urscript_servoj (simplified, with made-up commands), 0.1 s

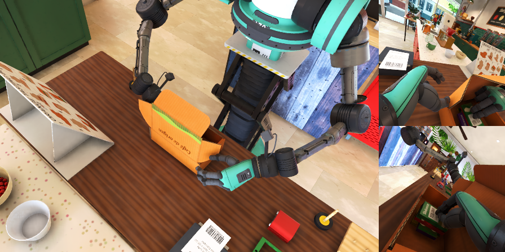R joints 50 41 -67 87 121 -47 -75, 454 -16 948, 3 45 -89, 4 89 45, 0, tips 16 48 121, 25 52 126, 6 51 125, -10 43 56, -22 42 51. L joints 17 36 -16 97 81 -47 24, 524 125 1010, -2 -87 -50, -100 2 0, 43, tips 15 -20 124, 24 -78 125, 7 -78 125, -10 -40 66, -22 -39 60. Torso joints 359. Base. Camera 913 310 1750, -50 -34 -80, -63 78 6
right: servoj([0.8692, 0.7205, -1.1643, 1.5269, 2.1078, -0.8193, -1.3173])
right: rq_move(255)
right: set_thumb([0.016, 0.048, 0.121])
right: set_index([0.025, 0.052, 0.126])
right: set_middle([0.006, 0.051, 0.125])
right: set_ring([-0.010, 0.043, 0.056])
right: set_little([-0.022, 0.042, 0.051])
left: servoj([0.2912, 0.6251, -0.2875, 1.6940, 1.4180, -0.8160, 0.4262])
left: rq_move(140)
left: set_thumb([0.015, -0.020, 0.124])
left: set_index([0.024, -0.078, 0.125])
left: set_middle([0.007, -0.078, 0.125])
left: set_ring([-0.010, -0.040, 0.066])
left: set_little([-0.022, -0.039, 0.060])
set_torso([0.359])
set_base([0.000, 0.000, 0.0000])

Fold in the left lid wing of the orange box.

right: servoj([0.8652, 0.7095, -1.1717, 1.5042, 2.1038, -0.8249, -1.3243])
right: set_thumb([0.016, 0.054, 0.119])
right: set_index([0.022, 0.043, 0.123])
right: set_middle([0.006, 0.043, 0.122])
right: set_ring([-0.011, 0.042, 0.056])
left: servoj([0.2754, 0.6315, -0.3231, 1.7706, 1.3437, -0.7892, 0.5304])
left: rq_move(129)
left: set_thumb([0.015, -0.015, 0.124])
left: set_index([0.024, -0.078, 0.126])
set_base([0.000, 0.000, 0.0002])
